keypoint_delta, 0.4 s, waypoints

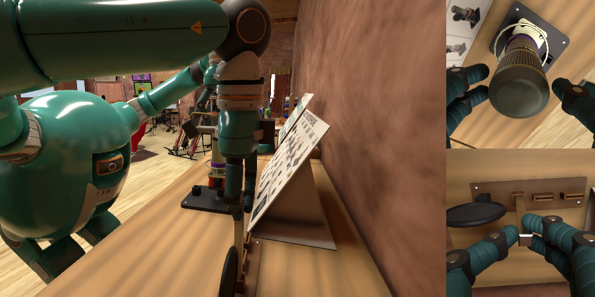R 23 167 288, 1 100 4, 26 -4 97, 3, tips 0 -9 146, 12 9 146, -12 12 147. L -7 79 599, 0 100 0, -97 0 -25, 58, tips 0 39 146, 12 -37 146, -12 -37 147. Base. Camera 328, 0 26 97, 100 1 0

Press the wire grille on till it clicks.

R500500500501500504499501496t500506498i500499500m500493497 L522464507496500498505500500t500501500i500500500m500499500
